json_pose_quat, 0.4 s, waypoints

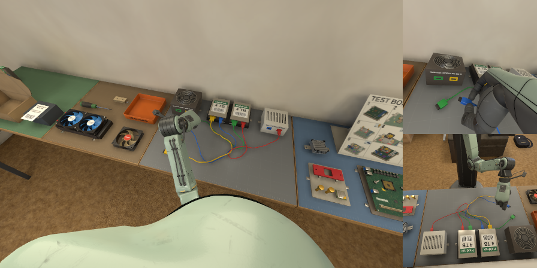R 559 310 84, 18 29 -94, 93 -36 6, 3, tips 23 40 128, 24 69 131, 8 54 76, -13 52 68. Base. Head 23 54. Camera 98 29 743, 55 23 -81, 39 -92 0
{"arm": {"position": [0.559, 0.310, 0.084], "rotation": [0.071, -0.810, -0.560, -0.158], "gripper": 0.003, "thumb": [0.023, 0.040, 0.128], "index": [0.024, 0.069, 0.131], "middle": [0.008, 0.054, 0.076], "ring": [-0.013, 0.052, 0.068]}, "base": [0.000, 0.000, 0.000], "head": [0.397, 0.936]}

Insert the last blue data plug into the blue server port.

{"arm": {"position": [0.587, 0.197, 0.086], "rotation": [0.055, -0.877, -0.444, -0.173], "gripper": 0.000, "thumb": [0.025, 0.054, 0.121], "index": [0.027, 0.054, 0.123]}}
